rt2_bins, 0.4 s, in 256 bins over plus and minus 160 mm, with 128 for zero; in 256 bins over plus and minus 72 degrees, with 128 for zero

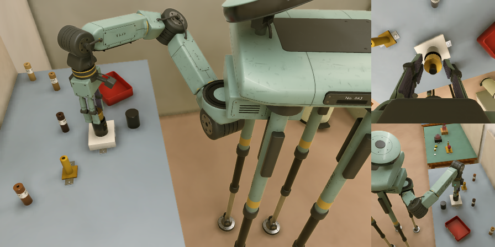R 620 10 118, 0 0 -100, -18 -98 0, 48. Base. Camera 318 709 767, 2 -71 -70, -100 -3 0

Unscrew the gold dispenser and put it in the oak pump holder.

0 128 128 127 128 128 43 153 128 128 128
